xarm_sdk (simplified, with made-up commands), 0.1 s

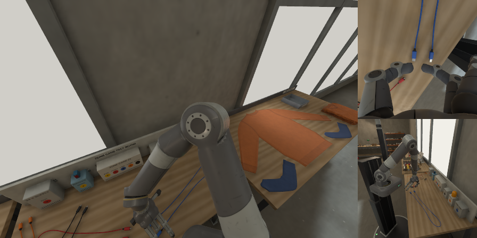R 175 357 83, -4 -7 -100, -47 -88 8, 17, tips 0 -21 158, 30 125 157, 0 19 160, -30 125 157. Base. Camera 23 175 899, 75 17 -64, 22 -98 0
arm.set_servo_cartesian([175.0, 356.8, 83.5, 175.5, 0.0, -27.9])
arm.set_gripper_position(97)
arm.move_thumb(0.0, -21.4, 157.7)
arm.move_index(30.3, 124.6, 156.9)
arm.move_middle(0.0, 19.4, 160.2)
arm.move_ring(-30.3, 124.6, 156.9)
base.move(0.0, 0.0, 0.0)

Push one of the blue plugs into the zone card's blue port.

arm.set_servo_cartesian([177.9, 355.9, 77.0, 175.4, 0.0, -28.4])
arm.set_gripper_position(98)
arm.move_thumb(0.0, -21.6, 157.8)
arm.move_index(30.3, 124.6, 156.8)
arm.move_middle(0.0, 19.4, 160.5)
arm.move_ring(-30.3, 124.6, 156.8)
base.move(0.3, 0.0, 0.0)
